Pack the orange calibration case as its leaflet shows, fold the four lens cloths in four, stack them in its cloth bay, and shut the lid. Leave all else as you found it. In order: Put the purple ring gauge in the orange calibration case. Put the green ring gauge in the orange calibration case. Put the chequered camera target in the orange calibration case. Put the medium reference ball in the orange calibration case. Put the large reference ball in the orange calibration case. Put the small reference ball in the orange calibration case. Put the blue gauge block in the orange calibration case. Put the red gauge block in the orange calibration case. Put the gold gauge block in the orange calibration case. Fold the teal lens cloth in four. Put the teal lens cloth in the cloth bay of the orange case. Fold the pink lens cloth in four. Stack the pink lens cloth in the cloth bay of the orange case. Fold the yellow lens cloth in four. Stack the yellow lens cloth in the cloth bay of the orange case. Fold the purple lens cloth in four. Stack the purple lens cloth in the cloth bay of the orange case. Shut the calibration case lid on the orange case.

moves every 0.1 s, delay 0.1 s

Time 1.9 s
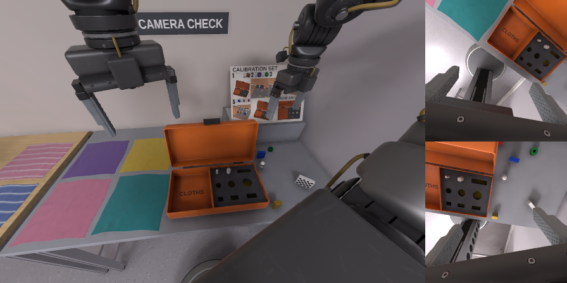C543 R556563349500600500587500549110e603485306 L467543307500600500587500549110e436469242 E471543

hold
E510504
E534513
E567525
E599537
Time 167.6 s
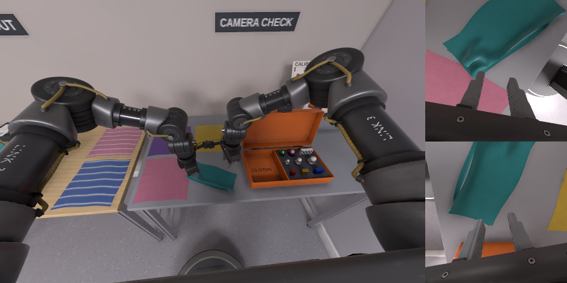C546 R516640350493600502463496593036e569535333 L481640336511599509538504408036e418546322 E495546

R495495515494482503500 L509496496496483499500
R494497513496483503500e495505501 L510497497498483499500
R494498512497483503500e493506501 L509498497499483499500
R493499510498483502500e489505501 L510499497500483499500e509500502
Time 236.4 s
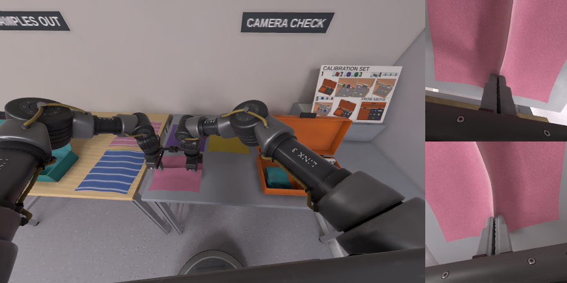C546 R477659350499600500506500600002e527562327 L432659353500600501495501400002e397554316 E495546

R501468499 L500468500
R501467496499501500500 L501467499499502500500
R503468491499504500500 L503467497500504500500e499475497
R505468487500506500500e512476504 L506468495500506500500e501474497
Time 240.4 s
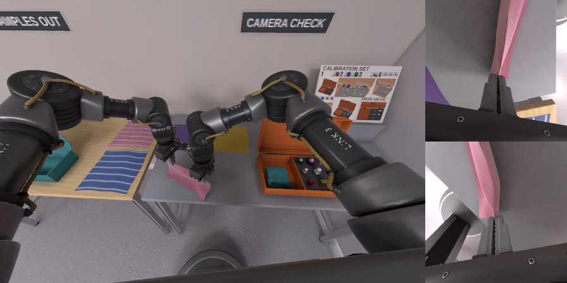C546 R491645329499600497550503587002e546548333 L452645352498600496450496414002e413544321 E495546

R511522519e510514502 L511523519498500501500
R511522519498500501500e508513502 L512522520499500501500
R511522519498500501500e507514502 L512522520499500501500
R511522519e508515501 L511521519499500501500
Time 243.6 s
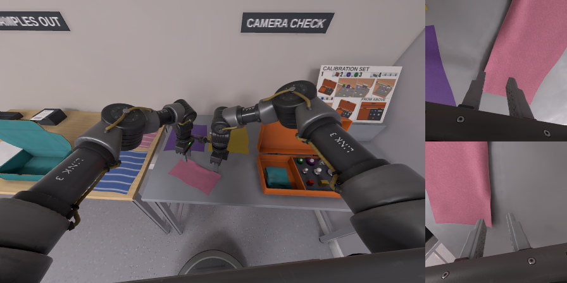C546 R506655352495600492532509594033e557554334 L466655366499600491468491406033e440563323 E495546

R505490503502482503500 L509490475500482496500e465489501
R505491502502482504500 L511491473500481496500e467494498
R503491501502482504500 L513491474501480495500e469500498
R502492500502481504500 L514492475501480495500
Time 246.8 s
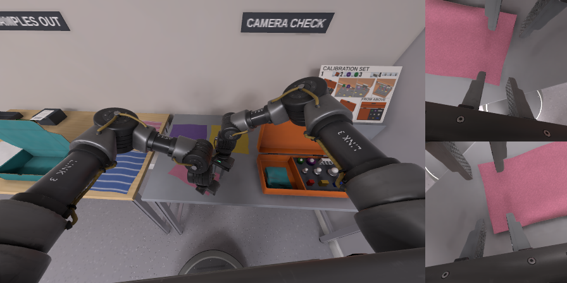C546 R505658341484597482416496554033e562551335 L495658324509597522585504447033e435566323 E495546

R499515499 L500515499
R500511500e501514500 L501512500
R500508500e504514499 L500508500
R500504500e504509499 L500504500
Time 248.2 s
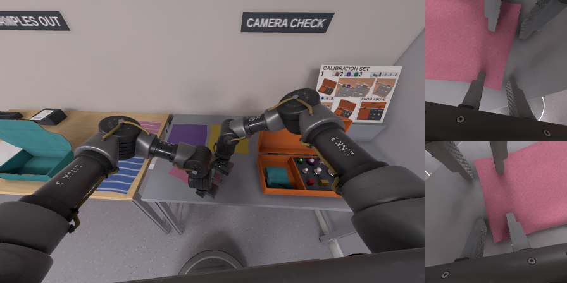C546 R504665340484597482416496554033e562559335 L494665324509597522584504446033e434572322 E495546

R500504499 L500503501
hold
R499503500500501501495 L500502501500500500494
L499502501
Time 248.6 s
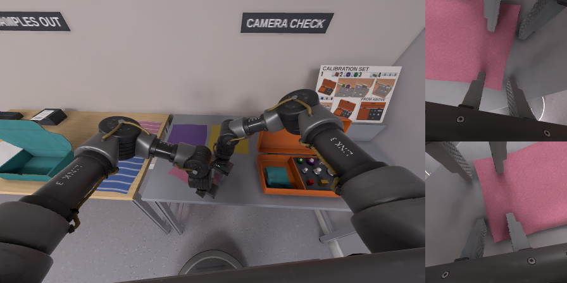C546 R504665341484597482416496554033e562559335 L494665325509597522584504446033e434572323 E495546

R497503501500500501493 L498502502501500500492
R496503502 L498502502
R496502502501500501495 L497503502501500501496
R496502502 L497503502
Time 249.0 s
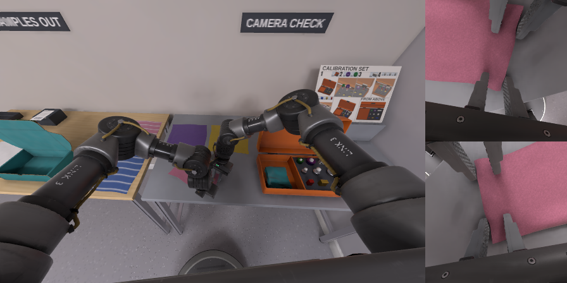C546 R504665341483597482416496554020e561559335 L494665325509597524584505446020e433572323 E495546

R498502501500500501497 L498502502500501501496
R498503501500500501500 L497502502
R498503502500500501496 L497502502500500500496
R497503502 L497502502
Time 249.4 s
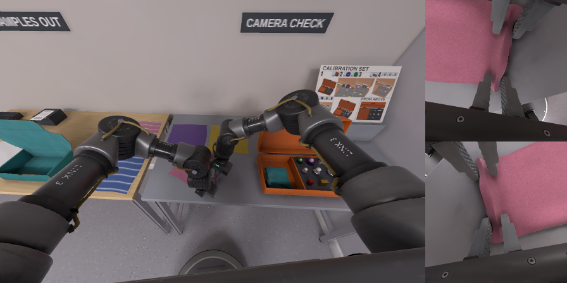C546 R503665341482597483416494554014e561560335 L493665326508597524584506446013e433572323 E495546

R497502502500500501495 L497503502500500501495
R496502503 L496503503
R497503503500500500497 L496502502500500500497
R498503502 L497502502500500500500
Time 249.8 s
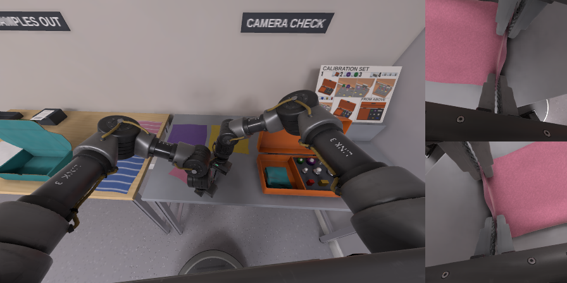C546 R501665342481597483416493554004e561560335 L492665326508597524584507446003e433572323 E495546

L498503501
hold
L499503500500500500497
hold
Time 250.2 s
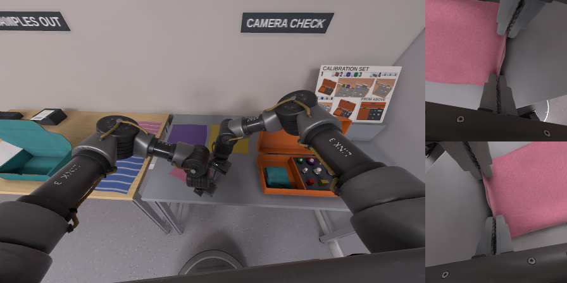C546 R501665342481597483416493554004e561560335 L492665327508597524584507446003e433572323 E495546

hold
R497498502 L496497503
R494492505500501500500 L493491506499501500500
R491485508500502500500 L490485509499502500500
R491480509500503500500 L488481510500503500500
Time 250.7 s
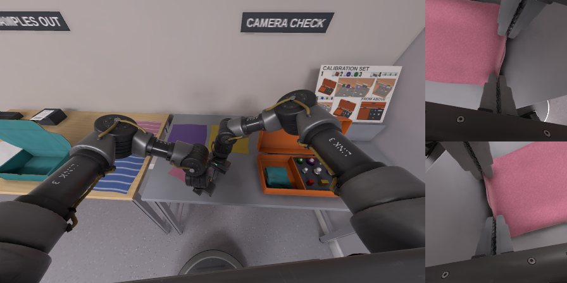C546 R500664343481597483416493555004e560559334 L490663327508597524584507446003e431570322 E495546

R490476510500504500500 L488477511500504500500
R491474511500505500500 L488474512500505500500
R491472513500506500500 L488472514500506500500
R491471513500506500500 L488471516500506500500
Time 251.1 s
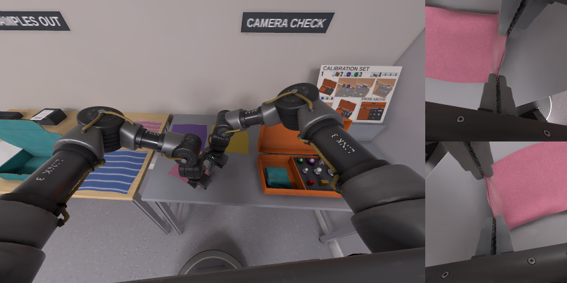C546 R497655347480597484419493559004e559554335 L486655332509597524581507442003e425564323 E495546

R493469513500507499500 L489469517500507500500
R494467514500507500500 L491468516500507500500e487471499
R497466514500508500500 L493466516500508500500
R500465512500508500500 L496465516500508500500
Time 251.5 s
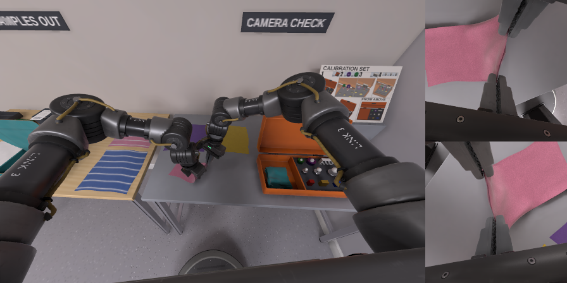C546 R494643352479597486425493566004e558547334 L482643338511597523575507435003e418554322 E495546

R504465511500508500500e506474497 L499464515500508500500
R506464510500508500500e509475497 L503464514500509501500
R510464509500509500500e513477497 L507464513500509501500
R514463507500509500500e517477496 L510464512500509500500
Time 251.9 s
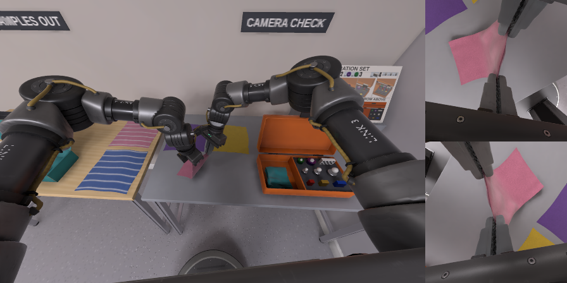C546 R495630356478597489433493574004e560538333 L481629344514597522568507427003e415543321 E495546

R518464506500509500500 L514464510500508500500
R520465504500508500500 L516465508500508500500
R522466503500508500500 L519465506500508500500
R524467501500507500500 L521466505500508500500
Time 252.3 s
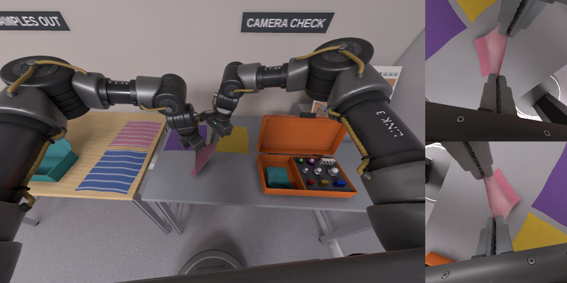C546 R501616359476597492442493581004e568530331 L486616348516597520559507419003e418534320 E495546

R525468500499507500500 L523468504500507500500
R526469500499507499500 L524469504500507500500e522477496
R525471500500506499500 L523471503500506500500e523471493
R524473499500505500500 L522473502500505500500e522471491
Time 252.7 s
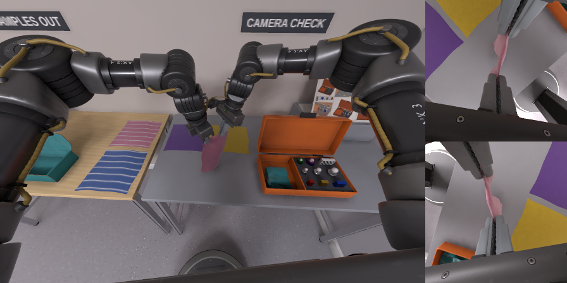C546 R510603359475597494450493586004e578522328 L494603350518597518550507414003e425526319 E495546

R523476498500504500500 L521476501500504500500e521477492
R521479498499504500500 L520478501500504500500
R518481500 L518481501500503500500
R515485501500502500500 L514485501
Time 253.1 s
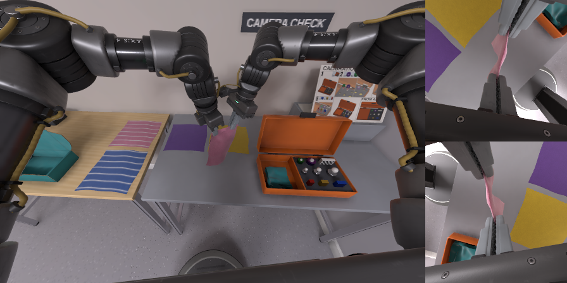C546 R519593359475597495456493589004e586517324 L503593350519597517545507411003e434516316 E495546

R509491500 L508491500
R503496500 L503496500
L500499500500501500500
L499500500
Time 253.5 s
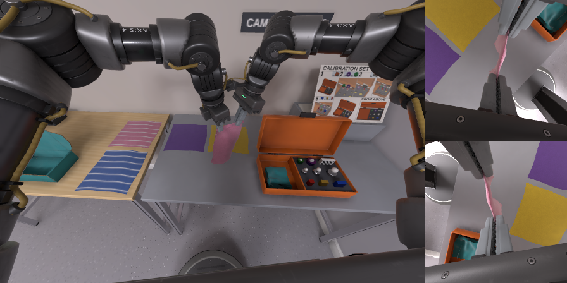C546 R523589359475597496457493590004e589514322 L507589351519597516544507410003e437514315 E495546

hold
hold
hold
hold
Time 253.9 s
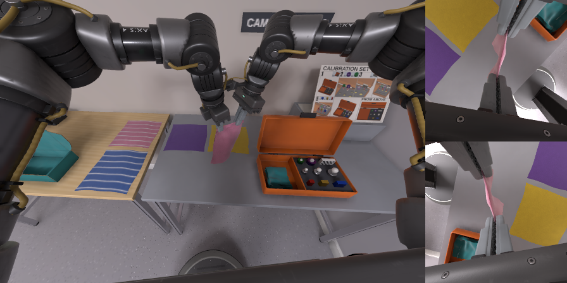C546 R523589359475597496457493590004e589514322 L507589351519597516543507410003e437514315 E495546

hold
hold
hold
hold
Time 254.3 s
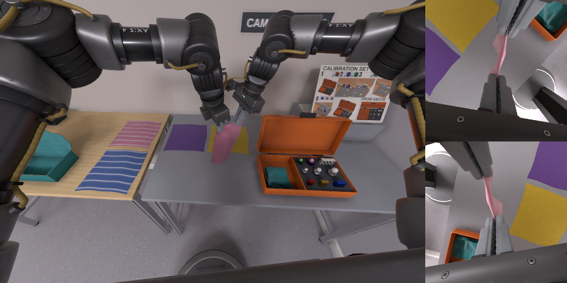C546 R523589359475597496457493590004e589514322 L507589351519597516543507410003e437514315 E495546

hold
hold
hold
hold
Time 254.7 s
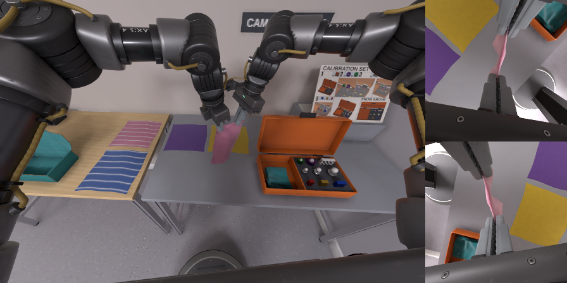C546 R523589359475597496457493590004e589514322 L507589351519597516543507410003e437514315 E495546

hold
hold
B500500497
B500500487
B500500471
